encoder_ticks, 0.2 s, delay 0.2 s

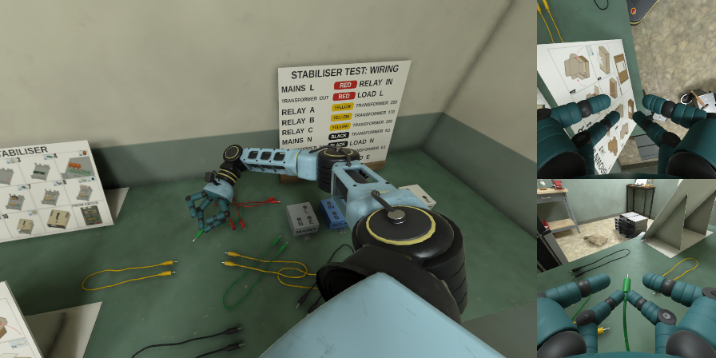R joints 59 50 -73 72 142 -84 -12, 459 -156 156, -32 87 -37, 94 34 0, 33, tips 19 -24 109, 19 24 109, -19 7 129, -19 -10 130. L joints 132 63 -118 98 110 -98 -16, 459 332 331, 0 0 -100, -67 74 0, 32, tips 19 24 109, 19 -24 109, -19 -17 131, -19 16 131. Torso joints 772. Base. Head -46 44. Camera 112 -59 627, 50 -52 -69, -72 -70 0
2716,2619,1218,2872,3666,1092,1913,33,19,-24,109,19,24,109,-19,7,129,-19,-10,130,3554,2761,707,3161,3296,931,1869,32,19,24,109,19,-24,109,-19,-17,131,-19,16,131,772,0,0,2048,1527,2543

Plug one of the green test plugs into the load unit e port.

2808,2851,1291,3108,3642,1297,2231,33,19,-24,109,19,24,109,-19,-7,121,-19,2,125,3554,2761,707,3162,3295,932,1869,32,19,24,109,19,-24,109,-19,-16,131,-19,16,131,772,0,0,2048,1529,2543
